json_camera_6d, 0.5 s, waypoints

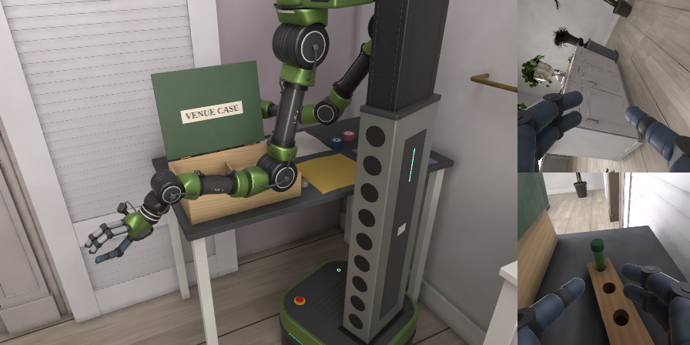R -175 -132 1625, -82 56 -10, -39 -42 82, 38, tips 0 -28 145, 12 27 146, -12 27 146. L -404 199 968, -73 51 -45, -1 65 76, 44, tips 0 31 146, 12 -30 147, -12 -30 147. Base. Camera 715, -4 -88 -46
{"right": {"position": [-0.175, -0.132, 1.625], "rotation": [-0.419, -0.716, -0.558, -0.387, -0.415, 0.823], "gripper": 0.038, "thumb": [0.000, -0.028, 0.145], "index": [0.012, 0.027, 0.146], "middle": [-0.012, 0.027, 0.146]}, "left": {"position": [-0.404, 0.199, 0.968], "rotation": [-0.681, -0.561, 0.470, -0.010, 0.649, 0.760], "gripper": 0.044, "thumb": [0.000, 0.031, 0.146], "index": [0.012, -0.030, 0.147], "middle": [-0.012, -0.030, 0.147]}, "base": [0.000, 0.000, 0.000]}

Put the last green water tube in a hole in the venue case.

{"right": {"position": [-0.237, -0.090, 1.607], "rotation": [-0.418, -0.705, -0.572, -0.416, -0.412, 0.811], "gripper": 0.038, "thumb": [0.000, -0.028, 0.145], "index": [0.012, 0.027, 0.146], "middle": [-0.012, 0.027, 0.146]}, "left": {"position": [-0.404, 0.199, 0.967], "rotation": [-0.680, -0.562, 0.470, -0.010, 0.649, 0.761], "gripper": 0.044, "thumb": [0.000, 0.031, 0.145], "index": [0.012, -0.031, 0.147], "middle": [-0.012, -0.031, 0.147]}, "base": [0.000, 0.000, 0.000]}
